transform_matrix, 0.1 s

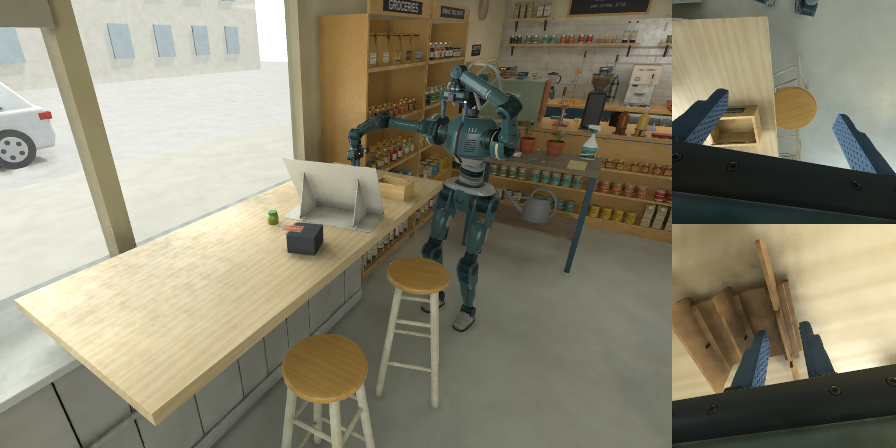R 524 -402 1064, 1 1 -100, 96 29 1, 32. L 285 45 1393, 0 0 -100, 0 100 0, 110. Base. Camera 1977 1142 1739, -58 -69 -43, -76 65 -1
right matrix: -0.293 0.956 0.006 0.524 0.956 0.293 0.009 -0.402 0.007 0.008 -1.000 1.064; gripper: 0.032
left matrix: -1.000 0.000 0.001 0.285 0.000 1.000 -0.001 0.045 -0.001 -0.001 -1.000 1.393; gripper: 0.110
base: 0.000 0.000 0.000

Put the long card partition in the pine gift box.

right matrix: -0.293 0.956 0.006 0.524 0.956 0.293 0.009 -0.402 0.007 0.009 -1.000 1.064; gripper: 0.000
left matrix: -1.000 0.000 0.001 0.285 0.000 1.000 0.000 0.045 -0.001 0.000 -1.000 1.393
